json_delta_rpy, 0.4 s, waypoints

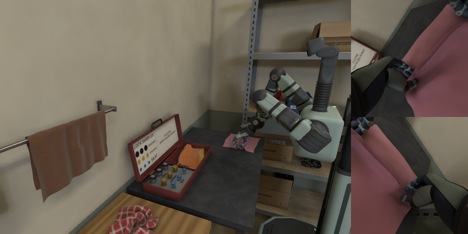R 450 -252 12, 1 1 -100, 100 10 1, 13, tips 13 30 103, 18 55 105, 3 57 105, -11 53 102. L 437 -73 12, 1 1 -100, -100 -10 -1, 18, tips 13 -28 103, 18 -57 105, 3 -61 104, -11 -56 102. Base. Camera 158 1208 616, 49 -82 -30, -86 -51 -2

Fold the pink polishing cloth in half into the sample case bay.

{"right": {"position": {"x": -0.3, "y": 0.0, "z": -1.8}, "rotation": {"roll": -0.1, "pitch": 0.0, "yaw": 0.0}, "grip": 0.21, "thumb": {"thumb_x": -0.3, "thumb_y": -5.2, "thumb_z": 1.9}, "index": {"index_x": 0.0, "index_y": 0.8, "index_z": -0.3}, "middle": {"middle_x": 0.0, "middle_y": -1.7, "middle_z": 0.5}, "ring": {"ring_x": 0.0, "ring_y": -1.4, "ring_z": 0.0}}, "left": {"position": {"x": -1.3, "y": -0.2, "z": -1.9}, "rotation": {"roll": -0.2, "pitch": 0.5, "yaw": 0.1}, "grip": 0.29, "thumb": {"thumb_x": -0.1, "thumb_y": 5.6, "thumb_z": 1.6}, "index": {"index_x": 0.1, "index_y": -0.4, "index_z": 0.3}, "middle": {"middle_x": 0.0, "middle_y": 1.0, "middle_z": -0.1}, "ring": {"ring_x": 0.0, "ring_y": 2.3, "ring_z": 0.0}}, "base": {"forward": 0.0, "left": 0.2, "turn_left": 0.0}}
